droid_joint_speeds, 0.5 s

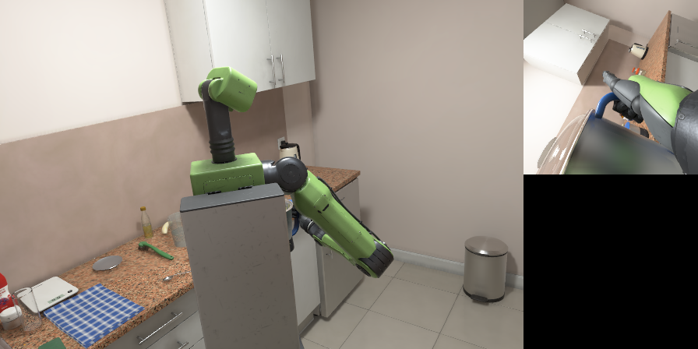R joints -24 38 115 20 137, 440 -203 1148, 41 86 29, 90 -43 -3, 0, tips 65 95 79, 22 40 62, 5 41 57, -12 44 54. Torso joints 836. Base. Camera -951 26 1703, 95 -12 -29, -15 -98 -11

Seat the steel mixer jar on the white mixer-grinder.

[0.01, 0.00, -0.01, 0.00, 0.00, 1.00, 0.000, 0.000, 0.000, 0.000, 0.000, 0.000, 0.000, 0.000, 0.000, 0.000, 0.000, 0.000, 0.000, 0.000, 0.000, -0.637]
